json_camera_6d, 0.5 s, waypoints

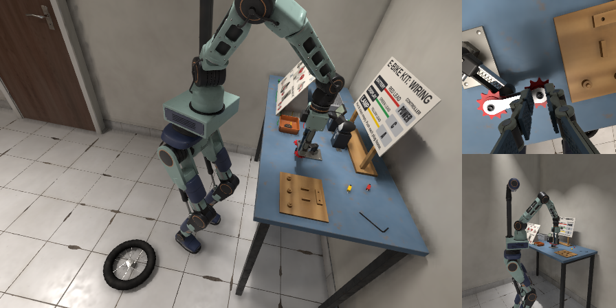R 287 -20 915, -10 75 65, -16 64 -75, 20. Base. Camera 662, 11 -74 -66
{"arm": {"position": [0.287, -0.020, 0.915], "rotation": [0.982, 0.182, -0.055, -0.161, 0.637, -0.754], "gripper": 0.020}, "base": [0.000, 0.000, 0.000]}

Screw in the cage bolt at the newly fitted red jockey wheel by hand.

{"arm": {"position": [0.284, -0.018, 0.916], "rotation": [0.981, 0.186, -0.059, -0.166, 0.636, -0.753], "gripper": 0.010}, "base": [0.000, 0.000, 0.000]}
